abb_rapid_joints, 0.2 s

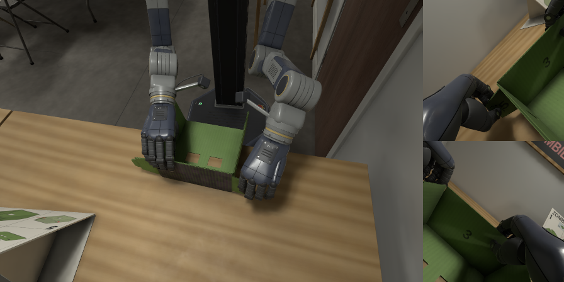R joints -7 33 -14 87 -8 -56 16, 653 -52 79, 48 7 -88, 87 13 48, 0, tips 17 59 117, 20 74 124, 4 67 125, -13 65 121, -27 69 109. L joints -10 52 21 66 8 -73 -31, 695 143 66, 19 -8 -98, -90 37 -21, 0, tips 16 -40 122, 22 -55 125, 4 -52 124, -12 -50 122, -28 -53 109. Torso joints 463. Base. Camera 921 129 601, -54 -15 -83, -16 99 -7
T_ROB_R: MoveAbsJ [-6.9,33.2,-14.1,87.3,-7.7,-55.6,15.8], vmax, fine, tool0;
T_ROB_R: g_MoveTo 0.0;
T_ROB_R: Set_thumb [17.2,59.2,117.4];
T_ROB_R: Set_index [20.3,73.8,123.9];
T_ROB_R: Set_middle [3.6,66.9,125.0];
T_ROB_R: Set_ring [-12.6,65.3,121.1];
T_ROB_R: Set_little [-27.5,68.5,109.4];
T_ROB_L: MoveAbsJ [-10.4,51.8,20.6,65.9,7.7,-72.5,-31.0], vmax, fine, tool0;
T_ROB_L: g_MoveTo 0.0;
T_ROB_L: Set_thumb [16.4,-40.1,122.4];
T_ROB_L: Set_index [21.7,-55.0,124.9];
T_ROB_L: Set_middle [4.0,-52.3,124.0];
T_ROB_L: Set_ring [-12.3,-50.1,121.7];
T_ROB_L: Set_little [-27.9,-52.5,109.4];
Set_torso [462.7];
Set_base [0.0,0.0,0.0];

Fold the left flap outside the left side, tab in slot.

T_ROB_R: MoveAbsJ [-8.1,33.1,-14.0,85.0,-11.1,-55.0,18.9], vmax, fine, tool0;
T_ROB_R: Set_thumb [19.2,72.7,109.1];
T_ROB_R: Set_index [20.3,59.2,121.4];
T_ROB_R: Set_middle [4.2,57.5,121.8];
T_ROB_R: Set_ring [-11.6,64.2,120.5];
T_ROB_R: Set_little [-27.4,68.1,109.4];
T_ROB_L: MoveAbsJ [-11.8,51.2,20.2,65.7,2.1,-70.3,-24.1], vmax, fine, tool0;
T_ROB_L: g_MoveTo 2.0;
T_ROB_L: Set_thumb [16.4,-38.1,122.4];
T_ROB_L: Set_index [21.7,-58.0,124.9];
T_ROB_L: Set_middle [4.0,-54.3,124.0];
T_ROB_L: Set_ring [-12.3,-53.1,121.7];
T_ROB_L: Set_little [-27.9,-55.5,109.4];
Set_base [-0.1,0.1,0.0];
